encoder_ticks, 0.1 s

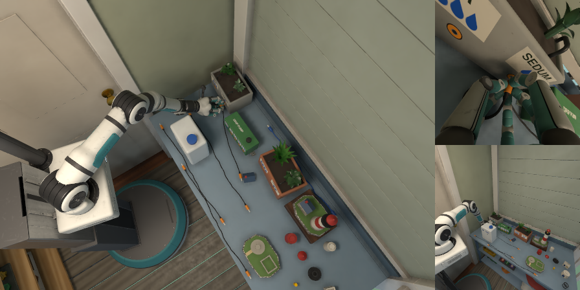R joints -38 81 73 -126 38 -108, 714 350 45, 83 1 -55, -4 -100 -8, 11, tips 0 -13 146, 18 -6 144, 8 11 146, -8 11 145, -12 -4 145. Torso joints 874. Base. Camera 529 -333 1474, 7 32 -95, 95 -32 -4
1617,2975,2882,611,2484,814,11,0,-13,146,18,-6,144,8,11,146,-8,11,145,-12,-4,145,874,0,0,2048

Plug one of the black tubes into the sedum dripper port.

1615,2963,2864,725,2439,721,0,0,-8,144,16,-6,143,4,5,142,-4,6,142,-7,-2,143,874,0,0,2048
